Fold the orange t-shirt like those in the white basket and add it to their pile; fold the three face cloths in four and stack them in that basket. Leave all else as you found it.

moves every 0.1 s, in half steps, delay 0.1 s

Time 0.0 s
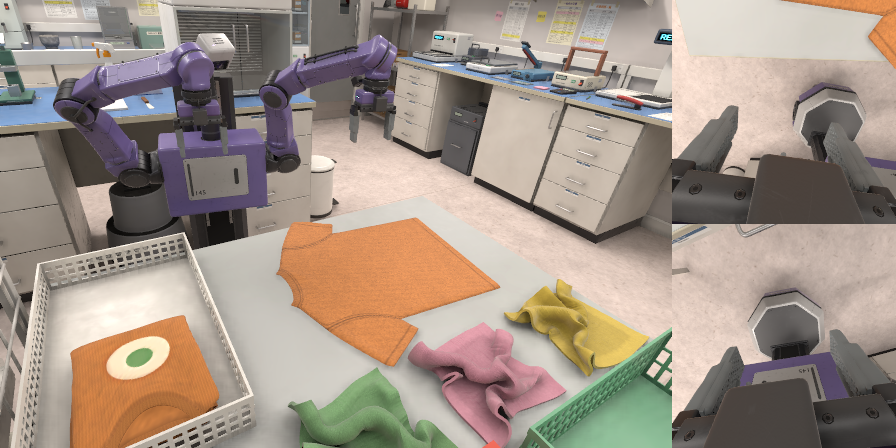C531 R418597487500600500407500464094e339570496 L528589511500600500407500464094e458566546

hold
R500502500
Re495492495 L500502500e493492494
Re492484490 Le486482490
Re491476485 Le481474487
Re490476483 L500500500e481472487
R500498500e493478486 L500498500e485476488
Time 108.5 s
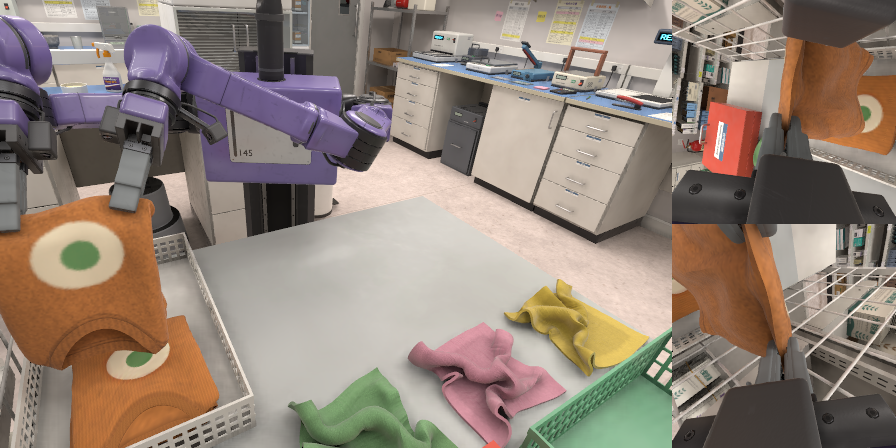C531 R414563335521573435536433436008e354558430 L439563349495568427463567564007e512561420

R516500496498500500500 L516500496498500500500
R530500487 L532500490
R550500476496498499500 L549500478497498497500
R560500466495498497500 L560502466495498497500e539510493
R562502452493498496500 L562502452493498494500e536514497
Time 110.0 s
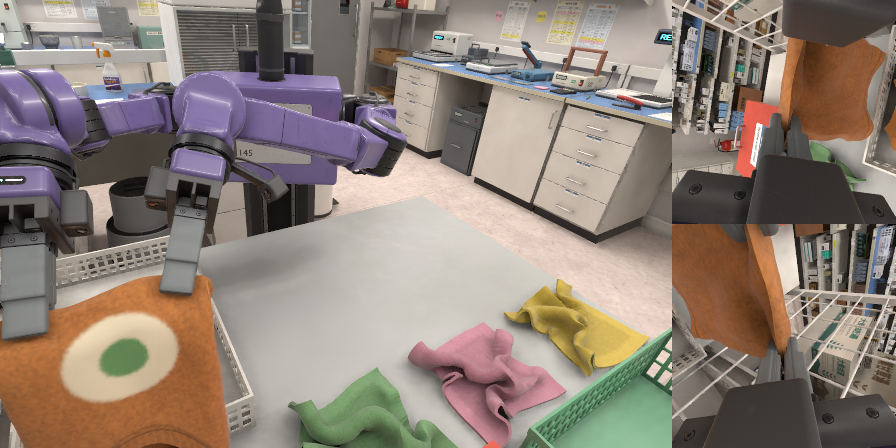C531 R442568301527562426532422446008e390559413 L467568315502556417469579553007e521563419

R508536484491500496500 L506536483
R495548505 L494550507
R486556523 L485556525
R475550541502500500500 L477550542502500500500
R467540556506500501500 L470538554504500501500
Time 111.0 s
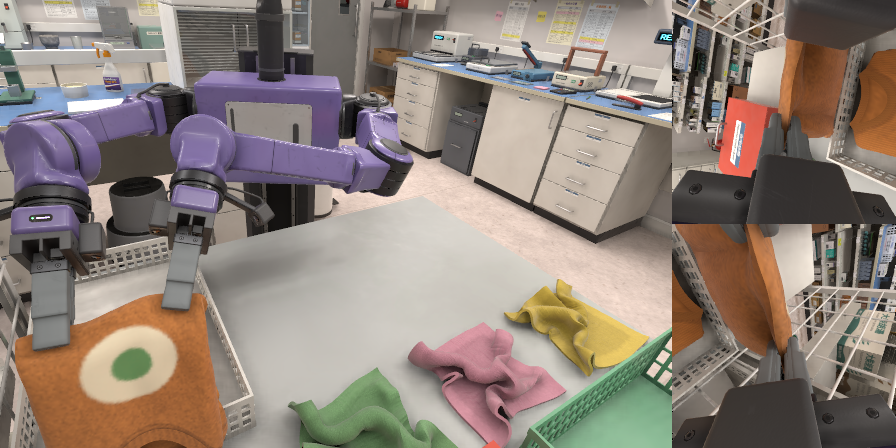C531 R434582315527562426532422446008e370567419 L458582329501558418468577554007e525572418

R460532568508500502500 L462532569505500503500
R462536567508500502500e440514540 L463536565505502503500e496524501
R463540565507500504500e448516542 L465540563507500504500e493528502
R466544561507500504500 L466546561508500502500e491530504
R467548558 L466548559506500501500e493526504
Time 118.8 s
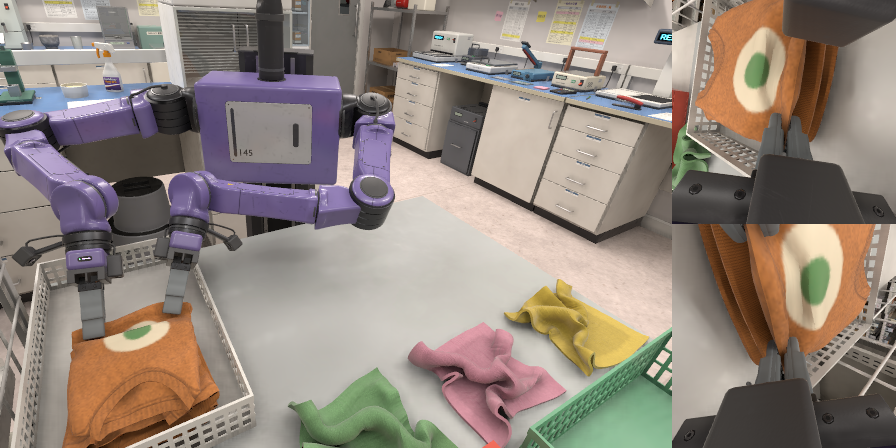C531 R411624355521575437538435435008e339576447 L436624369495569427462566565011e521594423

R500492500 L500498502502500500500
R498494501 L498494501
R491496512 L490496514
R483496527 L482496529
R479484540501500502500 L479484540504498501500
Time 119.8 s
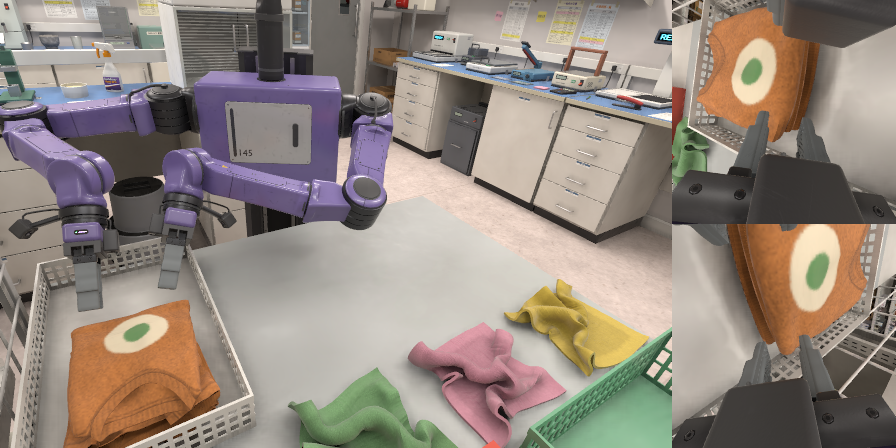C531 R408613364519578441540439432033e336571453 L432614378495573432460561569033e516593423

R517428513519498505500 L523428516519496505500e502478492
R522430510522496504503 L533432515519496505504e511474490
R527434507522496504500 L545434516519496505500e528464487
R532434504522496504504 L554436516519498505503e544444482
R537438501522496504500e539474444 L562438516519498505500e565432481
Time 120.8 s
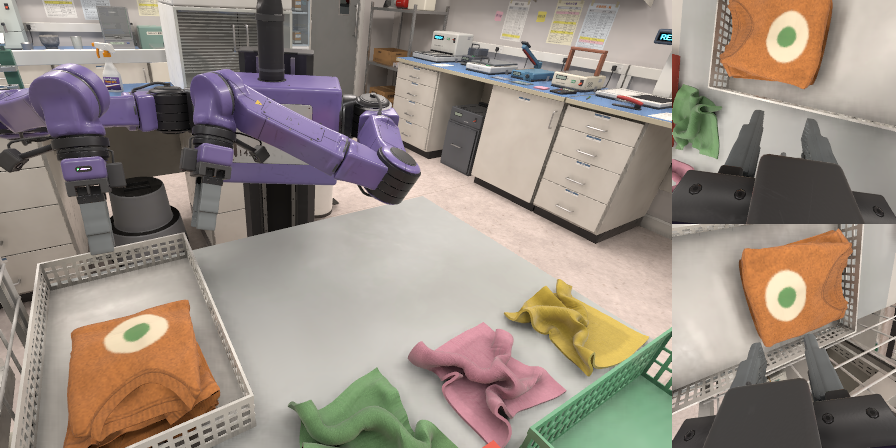C531 R418589366516592464547461420043e347562437 L449589384491587452453539579043e530576419

hold
hold
hold
L502500500 B500500501
B500500508
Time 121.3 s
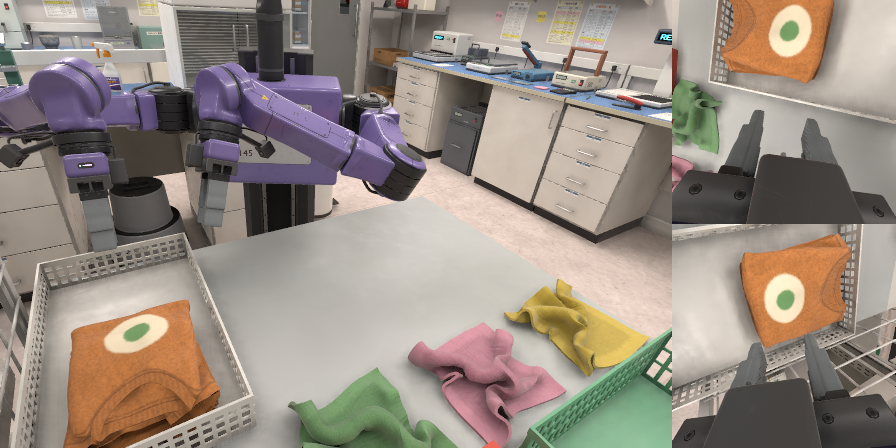C531 R419588365515593466547463420043e348561435 L451588385491588454452537580043e532574419

B501500522
B503500539
R504500499 L504500499 B504500554
R507500498 L507502498 B504500564
B504500570
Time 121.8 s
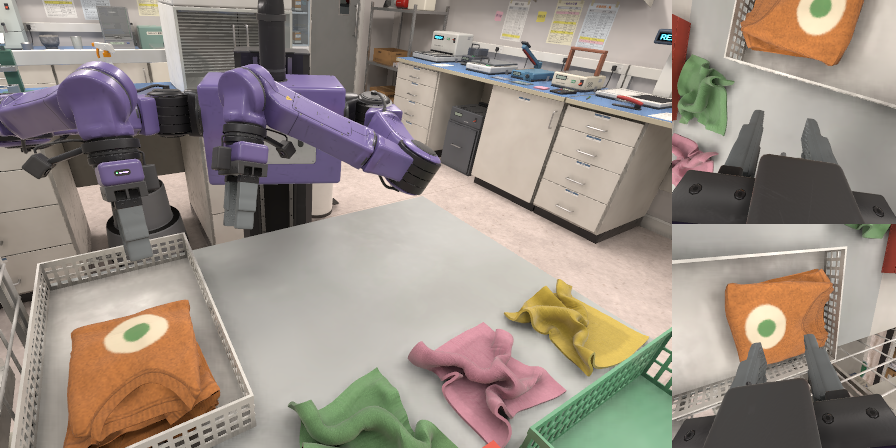C531 R441588359520593468559463428043e360561418 L470588383498588453441537572043e544574429

B504500572
B504500570
B503500565
B503500555
B503500543
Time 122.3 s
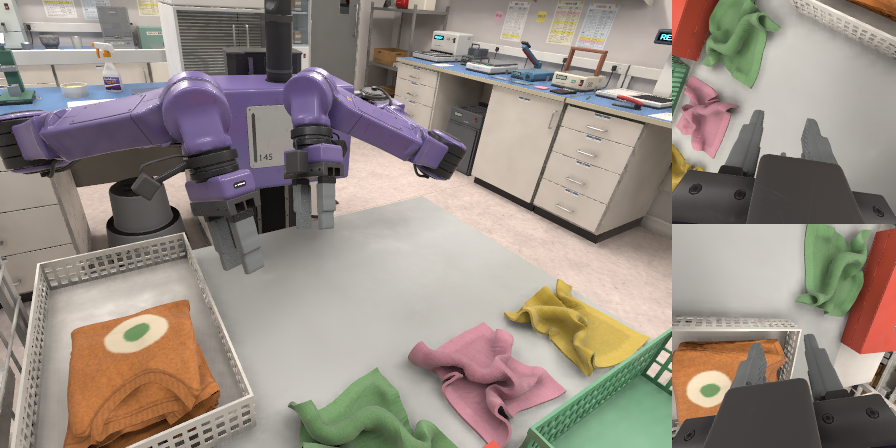C531 R475588356527593474573463443043e381561397 L498588386509588454426537557043e559575446

L498498501 B502500527
R496500499 L496500499 B502500511
R494500500 L494498499 B510500496
B523500486
B533500480
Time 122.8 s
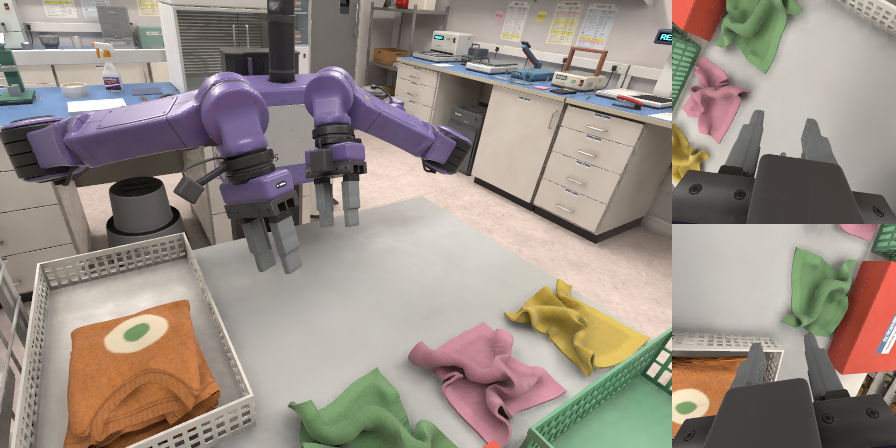C531 R484587356529592475576462448043e391561389 L505587387511588454423537552043e564574452

B533500481
L503504497 B521500488
hold
hold
hold
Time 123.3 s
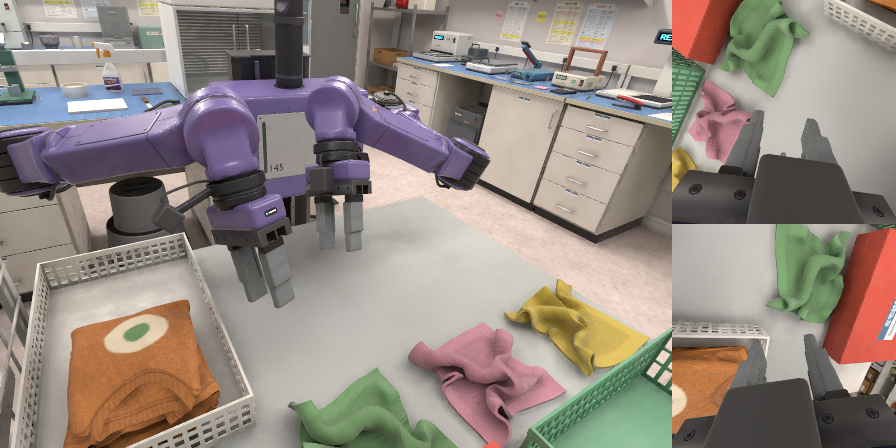C531 R483588344527593474574463444043e391561382 L505588374509588454426537556043e567574437

hold
L504506491
R501504494
hold
hold
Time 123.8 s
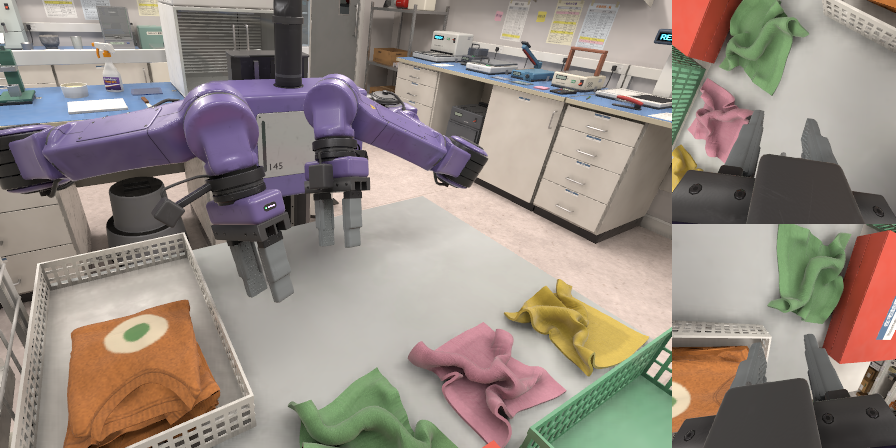C531 R483588344527593474574463444043e391561382 L505588374510588454425537556043e567574437

hold
hold
R504512493506504501500 L507512487506504501500
R505522489509510504500 L514522479510510502500
R509538482517516506500 L526538463517516504500
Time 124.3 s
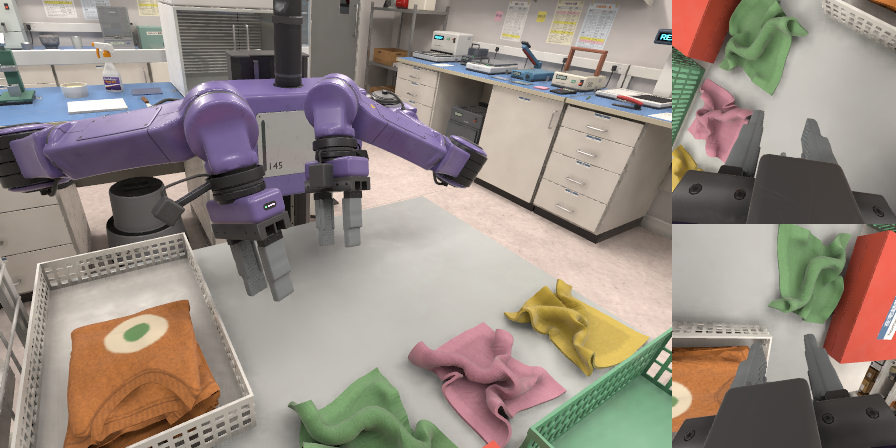C531 R483589344527593475574464443043e391561382 L506589374509589455426536557043e567575437

R513552472523522508500 L533550451523520508500e485550500
R516558469525524508500 L540558442527524509500e480550499
R517560467526526511500 L540562442527526509500
R516560469526524511500 L540560442527526507500e477514492
R516558471526526511497 L540558442527524507497e474498489
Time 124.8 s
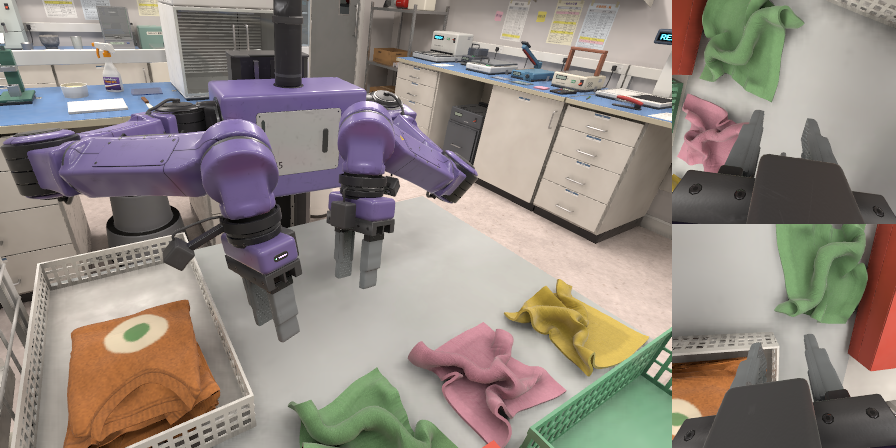C531 R486601338517598489564481426043e402561378 L514601362497596473436519574043e563584436

R516560471527526509500 L540556440527524509500e463490482
R516556471525524508500 L540554442525524508500
R513550474521520507500 L533548453521522507500
R511536480515516506500 L525536465515516504500e463474482
R507520489509510504500 L515520481510510502500e480476491
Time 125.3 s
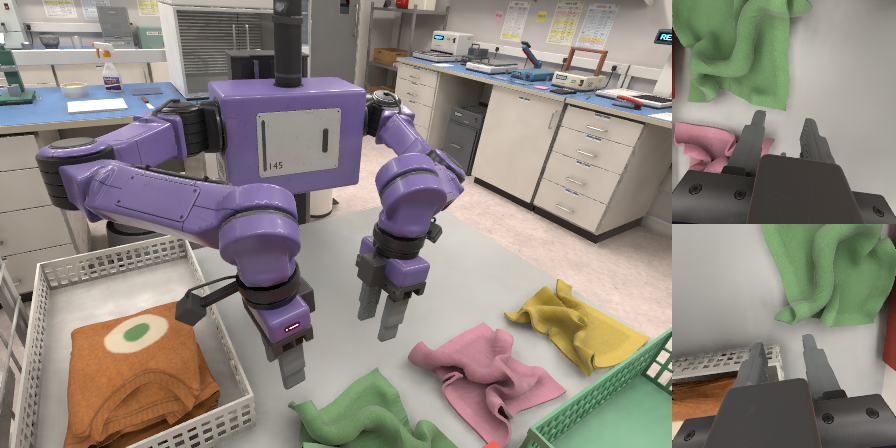C531 R489612332510599504552498415040e414564375 L521612351488599491448501586040e554581432

L506506491
hold
hold
hold
R499500504499508496500 L500500500
R500500508496514493500 L502502499
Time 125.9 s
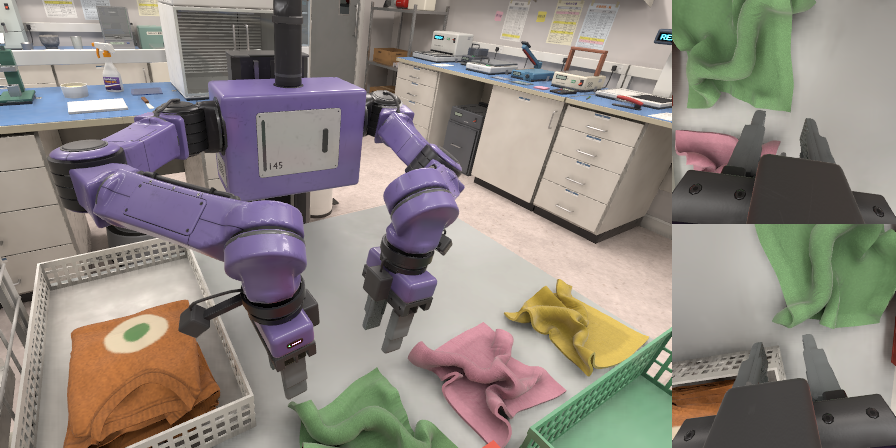C531 R490613331509599505550500413040e415564375 L522613350488599493450500587040e553578432

R498500514495526488500e460508504 L502506499500500498500
R498500516491532485497 L500508498
R497502518492536483500 L500510498501500496500
R497502518492538482500 L500512498501500496497
R500504516492538482500 L502512499
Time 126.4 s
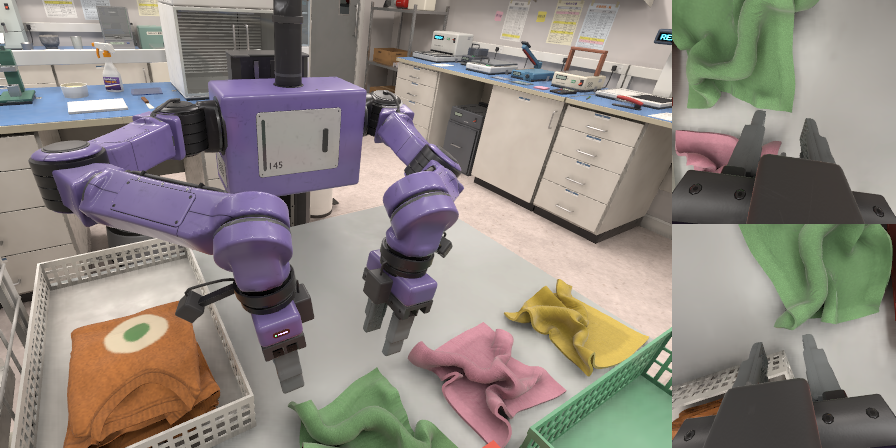C531 R489613334517599499534493406040e408565376 L522614350489599494450500587040e552578431

R500504516492540482500 L502514499500500498500
R500504515492540482500 L502514499500498498500
R501504513492540483497e457510514 L502516499
R501506511492538483500 L502516499501500496500
R501508511492538483500 L503518497
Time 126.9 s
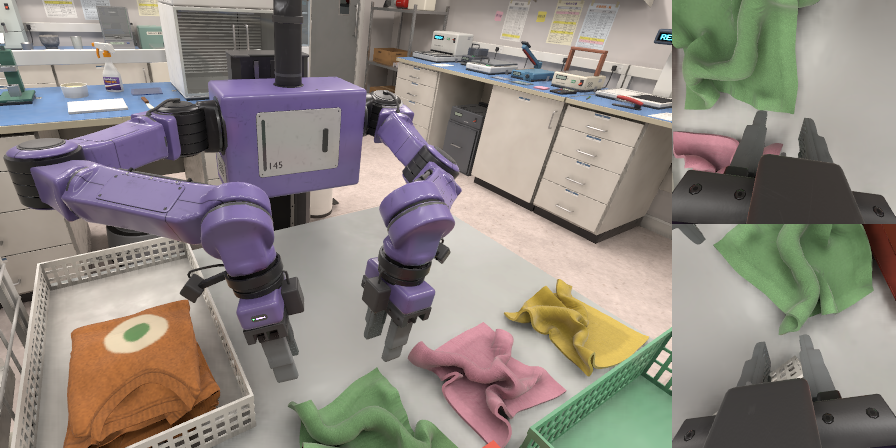C531 R489614337528595487505485401034e398566379 L523617349491599494449500586037e552579431

R500510508492538482500 L503518497501500496500
R500510508490540481497 L502518499500500498497
R500510506490540481500 L500520498500500498497
R503510505490538483500 L500520498500500498500
R501512502492538483500 L500520498501500496500
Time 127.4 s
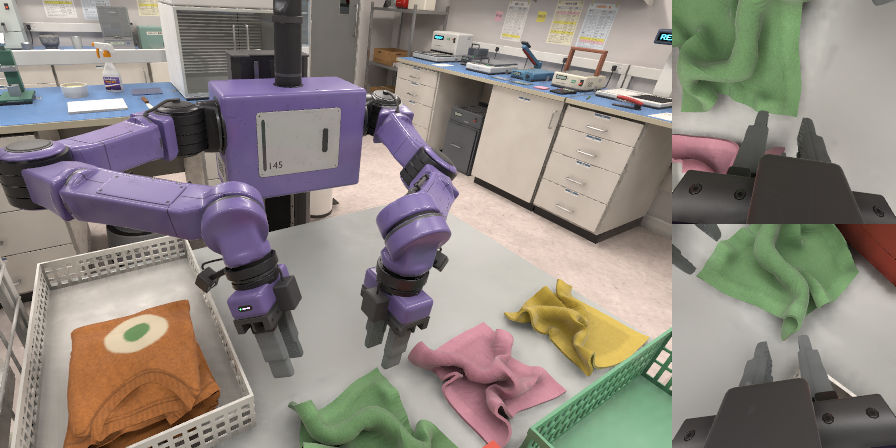C531 R489616339534589470472480406031e391567381 L523621349493600495450501586034e550580431

R502514500492538482497e489512503 L500520498
R502522500492540482500e493518504 L502522499e496506499
R502528499492540482500 L502524499e494516500
R502538499490540483500 L502526499
R502542499490538483500 L500528498
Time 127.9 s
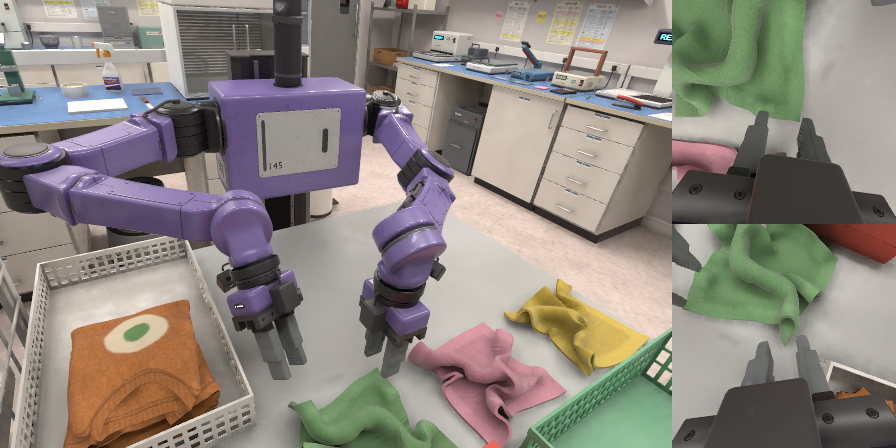C531 R490620339535583456444480419028e389570382 L523626348494600496450501586034e549582431

R502540500491532485500 L500524498
R500530500495524488500 L500518500
R500518500498514493500 L500510500
hold
hold
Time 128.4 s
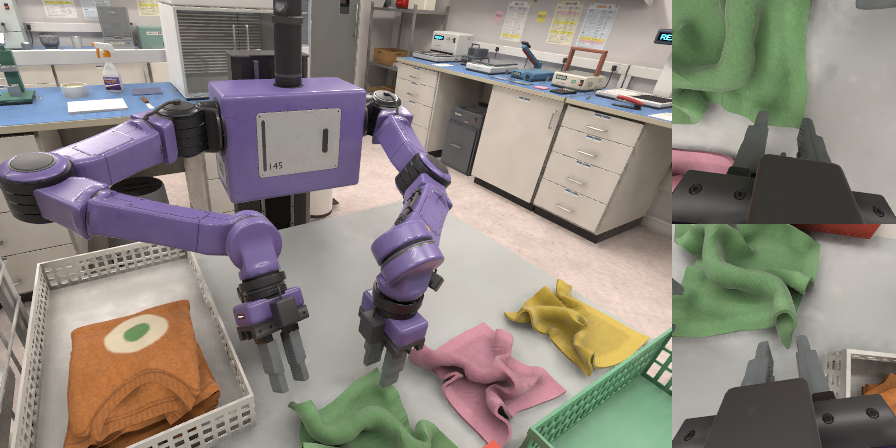C531 R490627338532578446428482432028e390573382 L523630348494600496450501586034e549583431

hold
hold
R503506497 L502504500
R506514491500500500497 L502510500502500500500
R510524486 L502516500
R511528482 L500522500
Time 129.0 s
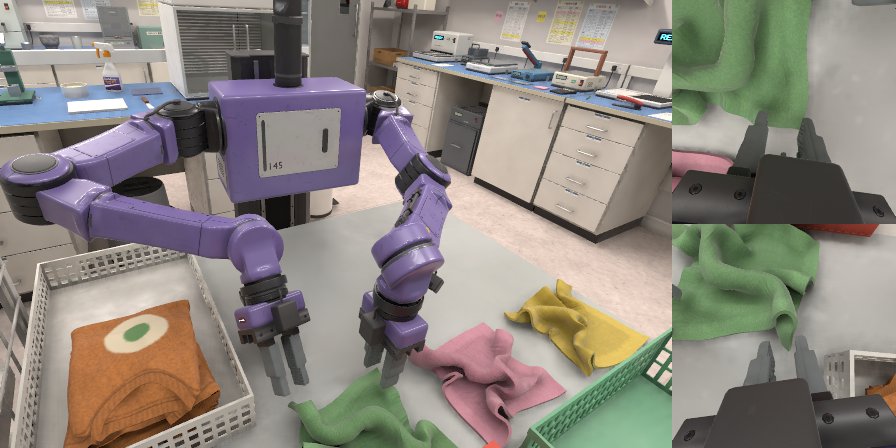C531 R491628338532577446428482433025e391573381 L524631348494600496450501586034e548584431

R512532478 L500524500
R512530478 L500524502
R511526482 L500520502
R508520485 L500516502
R506512493 L500510500
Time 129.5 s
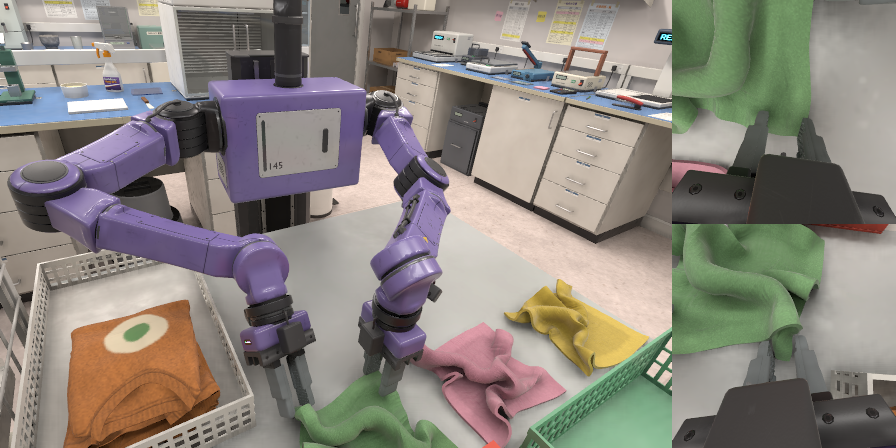C531 R493634334532578446428482433025e394575380 L524636348494600496450500586034e548585431

hold
L500502500
hold
R500500500500502500490
R500500500500502500490
R500500500500500500490
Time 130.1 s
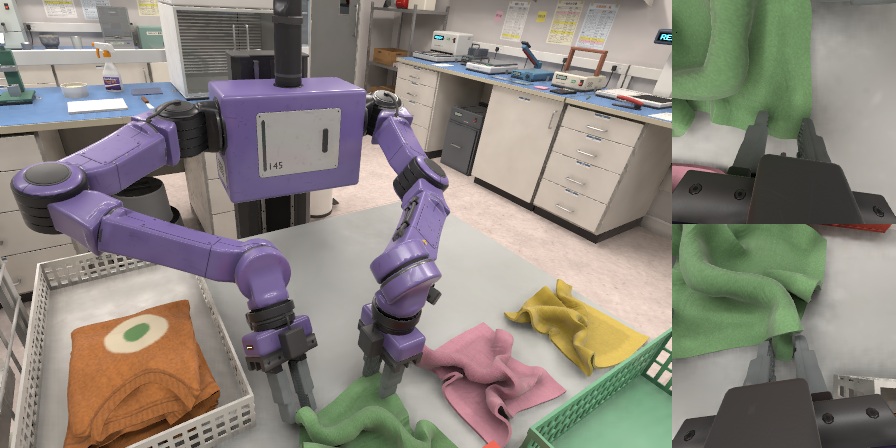C531 R494636333532578445428482433015e396576380 L524637348494600496450500586034e548585432

R500500500500500500492
R500500500500500500493
hold
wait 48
L500502500
L500504500
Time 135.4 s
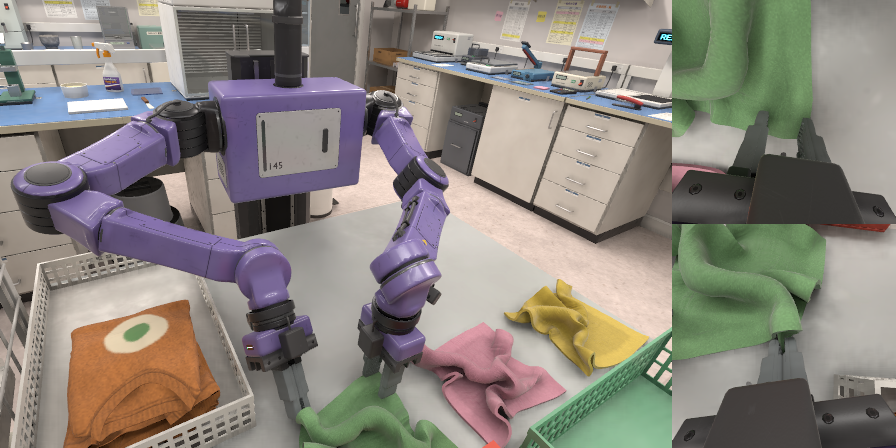C531 R494636333532577445428482433005e396576380 L524637348494600496450500586034e548585432

L500506500
L500506500
L500506500
L500508500
L500508500
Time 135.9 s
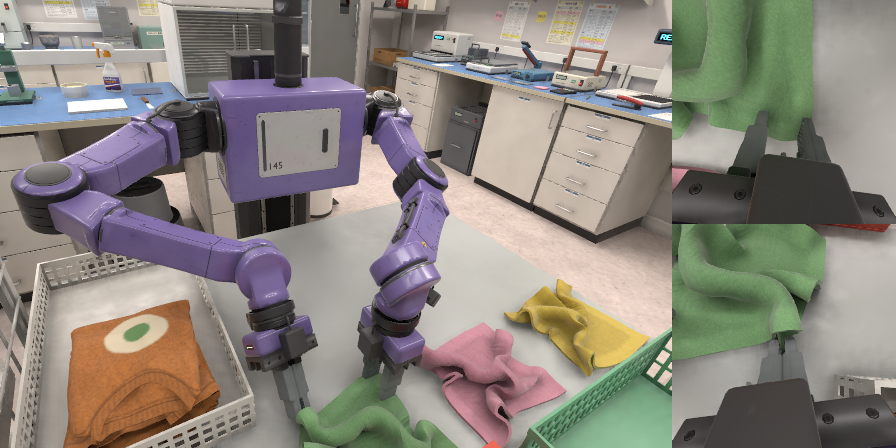C531 R494636333532577445428482433005e396576380 L524638348494600496450500586034e548586432

L500508500
L500506498
L501506494
L504506493502500500490
L505506489500500500490
L507506489500500500491
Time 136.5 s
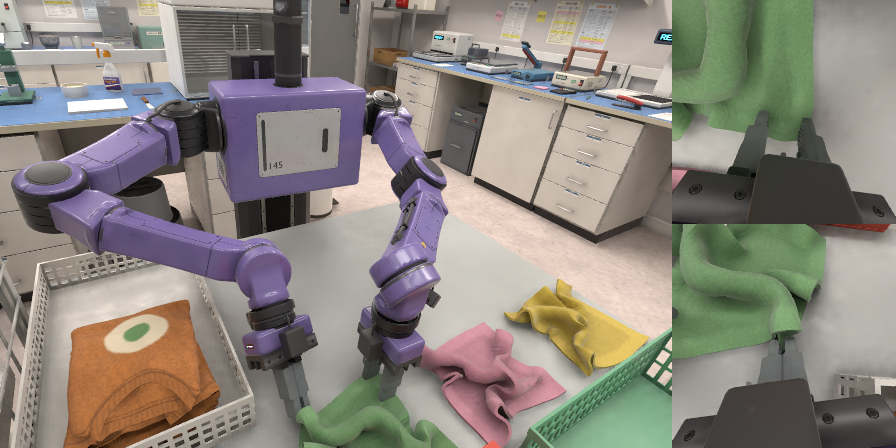C531 R494635333532577445428482433005e396576380 L524638348494600497450500586024e546585431

L507506489
L507506487500500500490
L507506487
L507506489500500500494
L506506493500500500494
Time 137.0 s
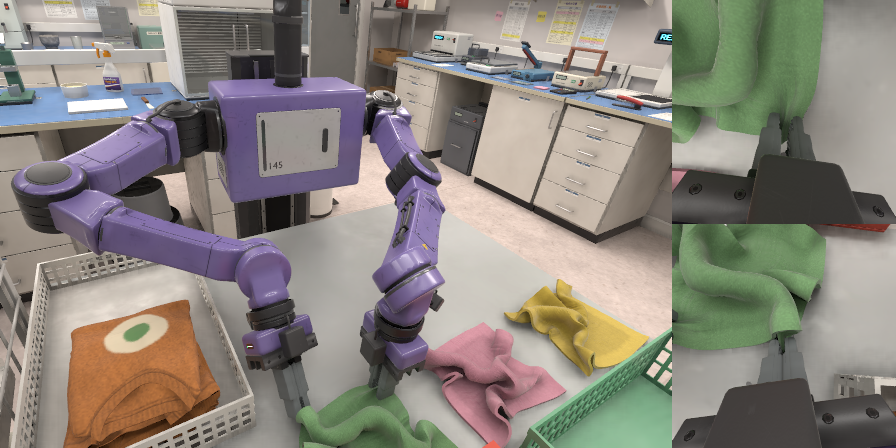C531 R494635333532577445428482433005e396576380 L525638346494600497450500587005e542582430

hold
hold
hold
L503506497498500500490
hold
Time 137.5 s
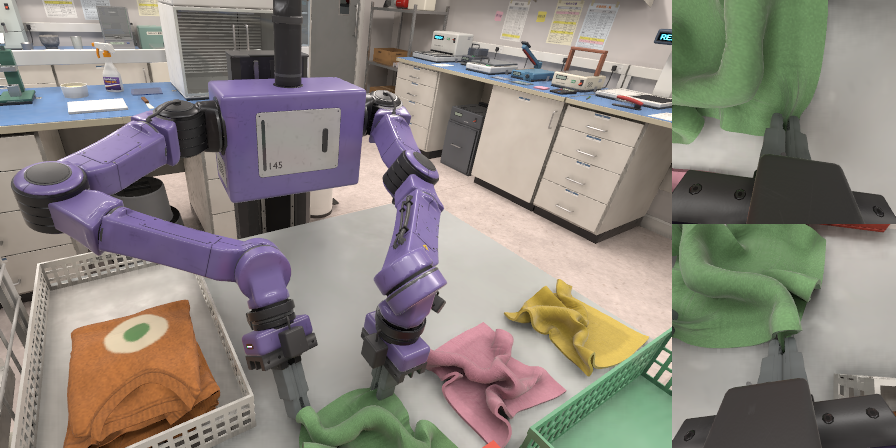C531 R494635333532577445428482433005e396576380 L525638346494600497450499587004e542582430

hold
L502508499
hold
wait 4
R500484502501494504500 L503492503
R500464506501486511500 L504474509496498499500
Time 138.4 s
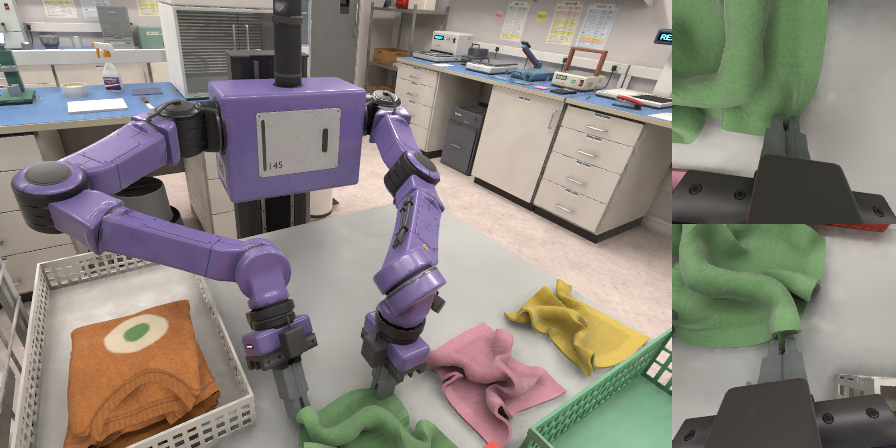C531 R494635333532577445428482433005e396576380 L525638346494600497450500587004e542582430

R499442510502476517500e494476500 L506452518494498499500
R498428516500470523500 L505436528492498498500
R497430518502466525500 L506434533493500496500
R497436518501464527500 L507442531493500496500e553502518
R497448514501464527500 L508452527493500496500
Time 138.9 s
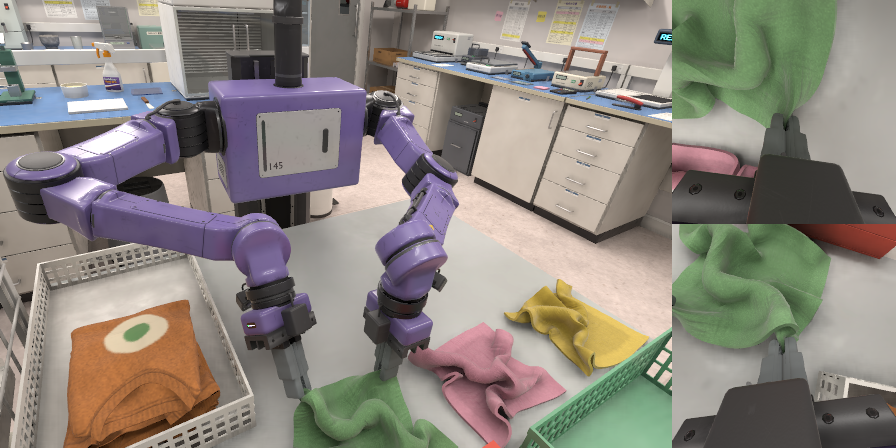C531 R493623336530582452444474421005e395569380 L526628350496600492449505586004e556583433

R497454514501464527500 L506460524495500497500
R497460512501464527500 L506462524495500497500
R497462514501464527500 L506464524495500497500
R495464511501464527500 L508466525493500496500
R495464513501464527500e516484496 L510468525493500496500e531498514
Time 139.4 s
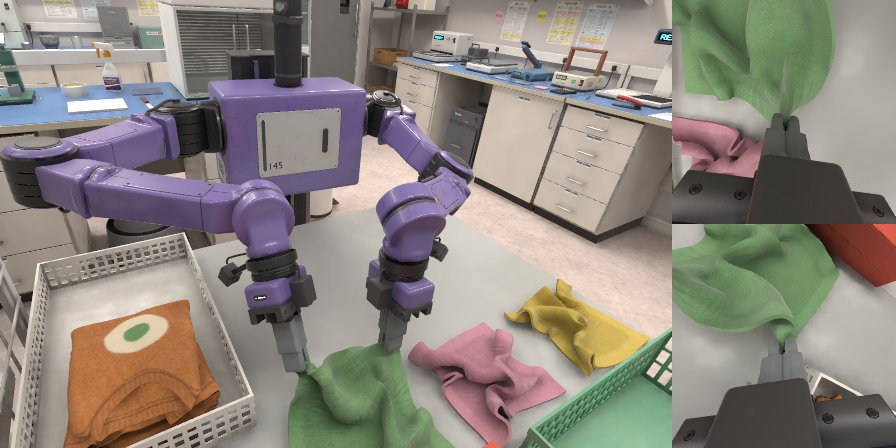C531 R492615338526587459469467411005e396565379 L527620354498599488450510586004e562583436

R495466513503466528500 L510468527493500496500e531496514
R494462515503466528500 L509466529495500497500e531496516
R494460517501466527500 L508462533495500497500e533490517
R495454519501464527500 L507456537495500497500e533486517
R495446528502466525500 L509448544493500496500
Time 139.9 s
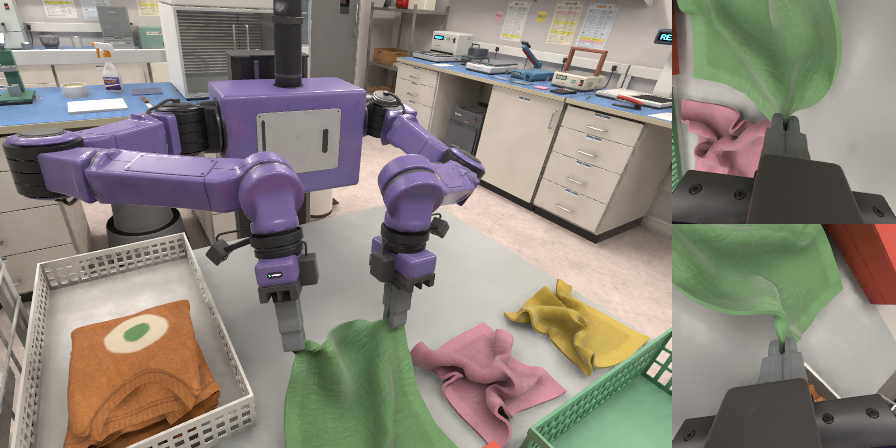C531 R491607341517593466503465406005e400560378 L529612361501599483450515585004e570581440

R495438536502466525500 L509440552493500496500
R496430547502468523500 L507432560493500496500
R496426555502468525500 L507426568493500494500e546458530
R498424565502470523500 L507424576493500494500
R499426570500470523500e520450509 L506426580
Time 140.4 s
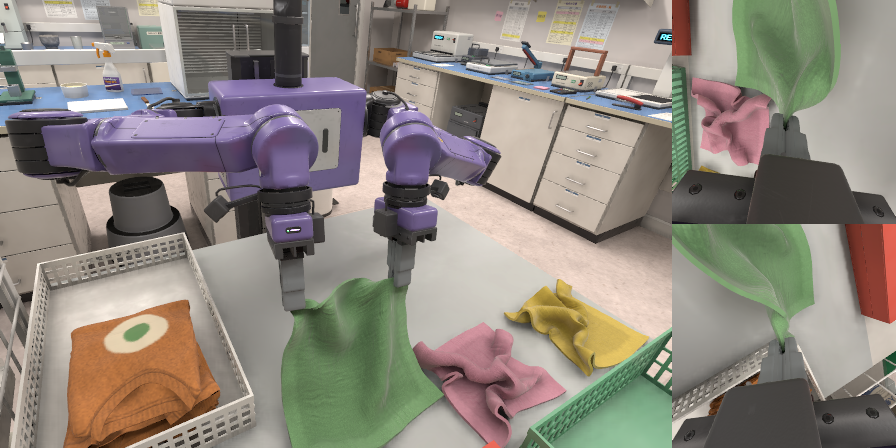C531 R490595348509595470528468409005e403553379 L530601371504597478450521584004e578575445

R498432574501474521500e518452511 L508432581497500497500
R500440574502478517500 L508438583
R501446577503488511500 L509444585
R502452579504494507500 L509448587502500500500e536454546
R503454585505498505500 L508452589504500501500
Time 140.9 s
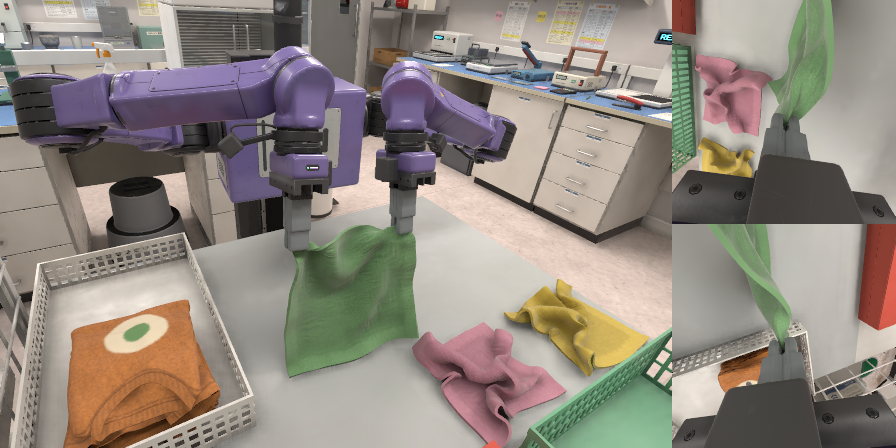C531 R490580365501596471548474416005e407540382 L532586389506597475451525584004e589563455

R504456590505500503500 L508456591
R505460592505500503500e513452522 L509458593506500501500
R505466592e515456522 L509462595
R506474582504500501500e516464519 L508470583505500503500
R504480563504500501500 L506480564
